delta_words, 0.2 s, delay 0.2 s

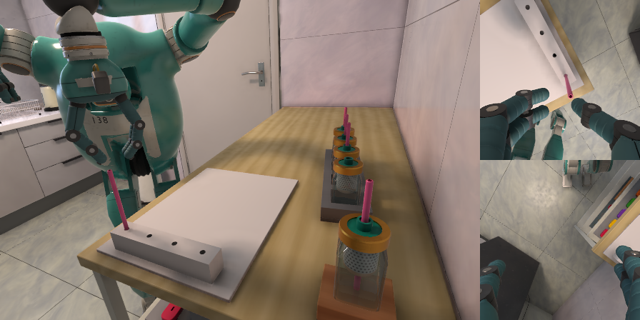R -507 35 474, 0 100 0, 97 0 25, 126, tips 0 -75 146, 12 74 147, -12 74 147. L -226 136 412, 0 100 0, -85 0 -53, 26, tips 0 22 146, 12 -21 146, -12 -20 147. Base. Camera 337, -3 38 93, 100 8 0

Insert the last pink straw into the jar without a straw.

R right 0 L left 16 down 9 near 4 ccw 3 open 1t500500500i500500500m500500500
